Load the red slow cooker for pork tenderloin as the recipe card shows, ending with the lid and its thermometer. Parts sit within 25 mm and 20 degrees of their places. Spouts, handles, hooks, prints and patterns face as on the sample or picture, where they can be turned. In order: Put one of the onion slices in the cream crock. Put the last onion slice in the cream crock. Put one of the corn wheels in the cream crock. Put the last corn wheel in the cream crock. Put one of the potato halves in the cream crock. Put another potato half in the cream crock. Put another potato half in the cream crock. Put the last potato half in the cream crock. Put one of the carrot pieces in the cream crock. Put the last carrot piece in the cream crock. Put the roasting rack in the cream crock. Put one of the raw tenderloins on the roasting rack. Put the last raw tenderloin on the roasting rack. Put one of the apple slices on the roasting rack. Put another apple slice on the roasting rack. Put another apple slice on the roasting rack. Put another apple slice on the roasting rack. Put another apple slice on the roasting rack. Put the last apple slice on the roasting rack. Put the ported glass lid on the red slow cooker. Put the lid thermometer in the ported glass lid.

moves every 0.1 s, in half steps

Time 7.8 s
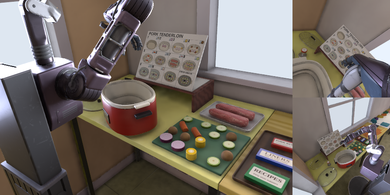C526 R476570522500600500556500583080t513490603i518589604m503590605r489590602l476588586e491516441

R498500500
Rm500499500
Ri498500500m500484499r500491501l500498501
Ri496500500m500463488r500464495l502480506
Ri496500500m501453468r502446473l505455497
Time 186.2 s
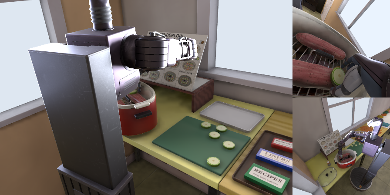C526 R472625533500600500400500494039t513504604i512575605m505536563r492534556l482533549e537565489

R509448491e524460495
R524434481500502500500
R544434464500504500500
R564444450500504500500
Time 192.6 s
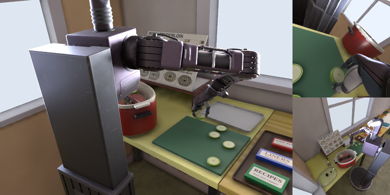C526 R552642489501600500400501507025t513513604i512566605m505537553r492535548l482534543e576566433

R413426543e500470532
R411428545t500512498r500501499l500501499e497468543
R411430543
R408430542
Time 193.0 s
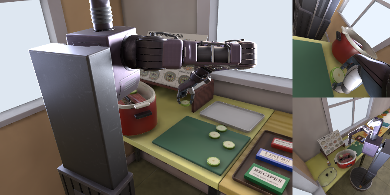C526 R535628497501600500400501507026t513514604i512566605m505538553r492536547l482535542e576560440

R408430542
R408430540e485470556
R406432540e480464563
R404438540e473464570
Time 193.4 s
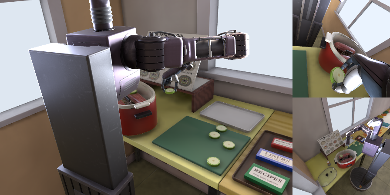C526 R517615505501600500400501507025t512514604i512566605m505538553r492536547l482535542e572554452

R398452541e463474575
R392470542e456484580
R391490544
R390510542
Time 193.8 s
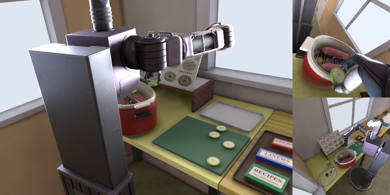C526 R497609514501600500400501507025t512514604i512566605m505538553r492536547l482535542e564551468

R400524539e435514575
R413544533e439520562
R438552522
R467548510
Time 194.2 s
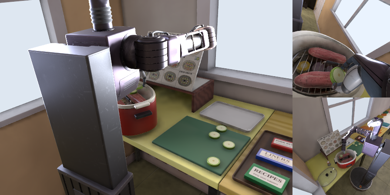C526 R480615520500600499400500507025t512514604i512566605m505538553r492536547l482535542e552554480

R488534503
R496522500
hold
hold
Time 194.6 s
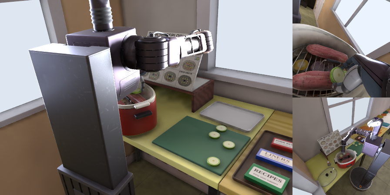C526 R479620521500600500400500507025t512514604i512566605m505538553r492536547l482535542e550558481

hold
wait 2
R498500498
R498502498
hold
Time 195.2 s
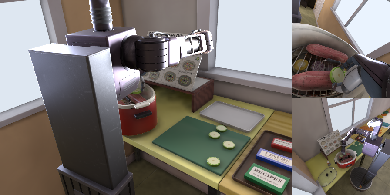C526 R479621521500600500400500507025t512514604i512566605m505538553r492536547l482535542e550558481

hold
hold
R500512498
R500524498
R500530498
